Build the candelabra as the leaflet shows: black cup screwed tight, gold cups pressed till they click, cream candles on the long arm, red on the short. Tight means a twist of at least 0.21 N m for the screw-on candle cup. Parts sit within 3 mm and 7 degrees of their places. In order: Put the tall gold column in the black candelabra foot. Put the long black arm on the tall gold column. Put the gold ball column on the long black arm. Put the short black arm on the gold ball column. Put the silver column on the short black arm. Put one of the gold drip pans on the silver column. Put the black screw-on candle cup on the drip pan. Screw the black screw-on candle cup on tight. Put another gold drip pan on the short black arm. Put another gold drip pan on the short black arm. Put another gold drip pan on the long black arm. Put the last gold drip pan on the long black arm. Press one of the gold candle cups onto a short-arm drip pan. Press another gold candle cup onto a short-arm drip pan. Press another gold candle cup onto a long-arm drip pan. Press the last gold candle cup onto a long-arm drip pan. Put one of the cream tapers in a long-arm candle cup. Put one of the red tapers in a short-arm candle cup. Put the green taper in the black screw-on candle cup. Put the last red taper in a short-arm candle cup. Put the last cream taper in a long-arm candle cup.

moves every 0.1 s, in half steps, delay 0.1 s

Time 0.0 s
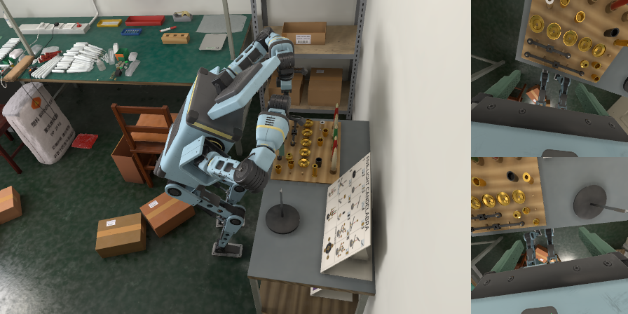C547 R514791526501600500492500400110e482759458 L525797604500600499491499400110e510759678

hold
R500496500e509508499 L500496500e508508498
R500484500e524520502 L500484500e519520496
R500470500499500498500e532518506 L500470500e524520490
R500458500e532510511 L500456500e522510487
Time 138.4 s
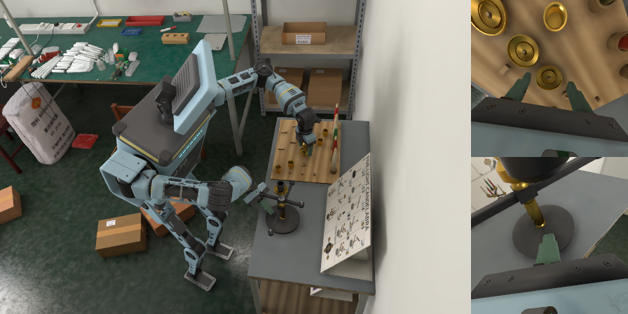C547 R498854483560554440429501430000e451779455 L544851568500600498543498410071e498775628

L500518500
L500510500
hold
L500500500
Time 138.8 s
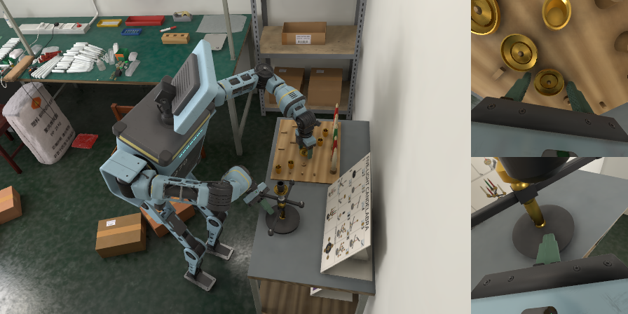C547 R498854483560554440429501430000e451779455 L544855568500600498543498410071e499777627

hold
L500500500500500500471
hold
hold
hold
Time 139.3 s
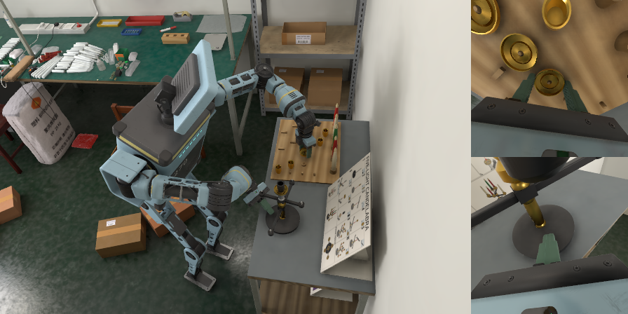C547 R498854483560554440429501430000e451779455 L544855568500600498543498410056e499777627

L502498500
L502488500
L500478500
L499476496
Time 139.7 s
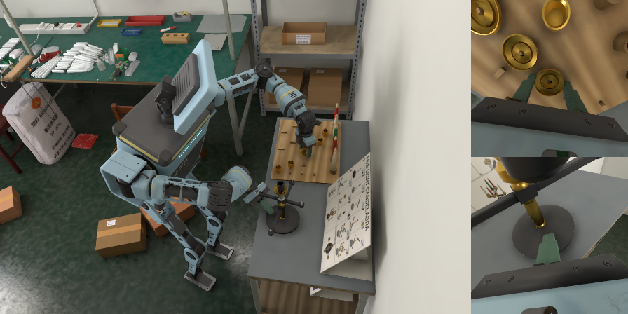C547 R498854483560554440429501430000e451779455 L544853568500600498543498410055e499776627

L499478492
L497476477500502500500
L494468459500506500500
L489458436500508500500
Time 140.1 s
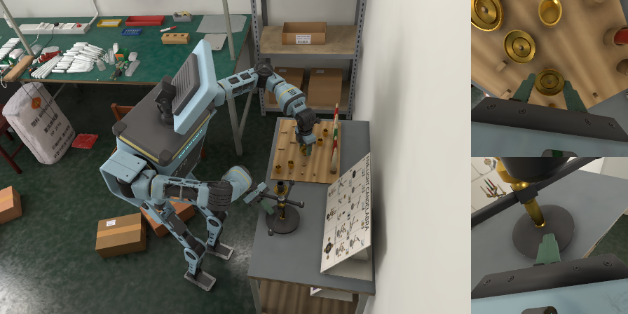C547 R498854483560554440429501430000e451779455 L543848565501600498542498409055e499775627

L487452419500508500500
L484450409500510500500e534488444
L484450407500512502500
L484450407500514500500
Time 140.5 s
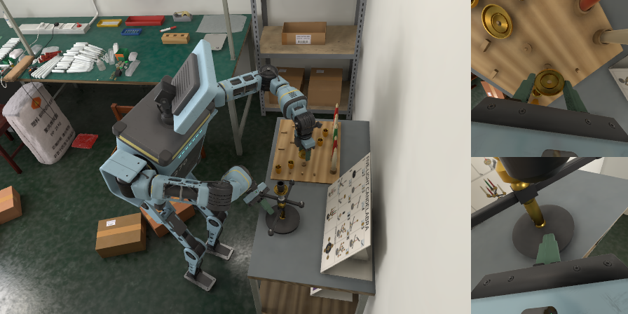C547 R498854483560554440429501430000e451779455 L540837547500600498535498406055e505774618

L484450407500514500500
L485450405500514500500
L485452405500514500500
L483454405500514500500
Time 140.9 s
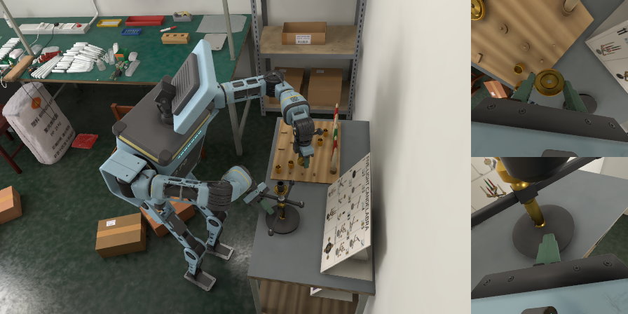C547 R498854483560554440429501430000e451779455 L537826527500600499525499403055e511771603

L483458407500514500500
L485466403500514500500e512478411
L486472399498514500500
L486474397498514500500
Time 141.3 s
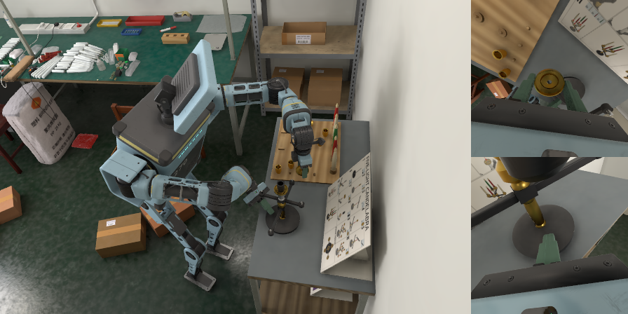C547 R498854483560553440429501430000e451779455 L533818506500600499515499401055e515767584

L486474395500514500500
L486476397500512500500
L486478397500510500500
L487482405498510500500
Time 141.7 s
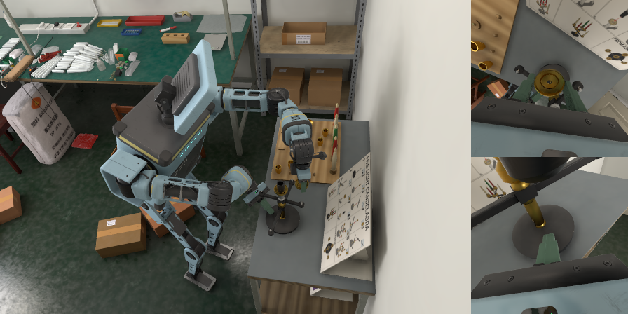C547 R498854483560554440429501430000e451779455 L530812484499600499505499400055e514765562

L489488418498508498500
L494496443498506498500
L497504465
L500514486
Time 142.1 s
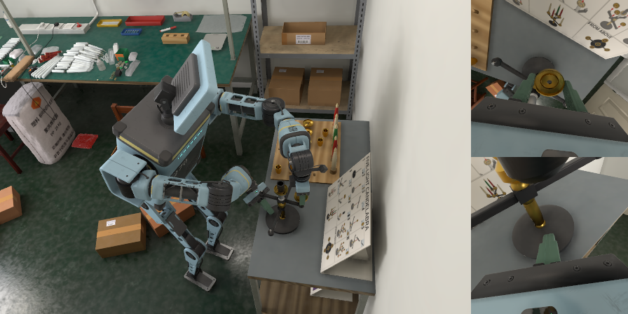C547 R498854483560554440429501430000e451779455 L527810468500600498499498400055e508763544

L501520496
L500514500
hold
hold
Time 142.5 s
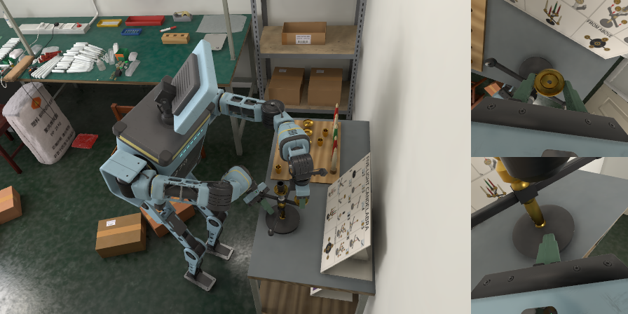C547 R498854483560554440429501430000e451779455 L527813467500600498499498400055e507764543

hold
L502502500502500502500
L502504502
L502506502
L502508502
L500510500
